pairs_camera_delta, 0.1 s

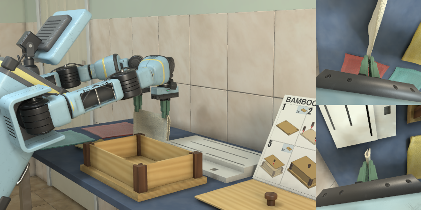R 31 42 1935, 2 99 16, -80 12 -59, 5. L -89 18 2094, 3 99 16, -80 12 -59, 5. Base. Camera 503, -2 -99 -17

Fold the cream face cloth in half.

R: position x=+2 y=-8 z=+0 rotation rx=-0.1 ry=+0.0 rz=-0.1 grip=-5 | L: position x=+1 y=-8 z=-1 rotation rx=+0.4 ry=-0.1 rz=+0.3 grip=-5 | base forward=+0 left=+0 turn_left=+0.0
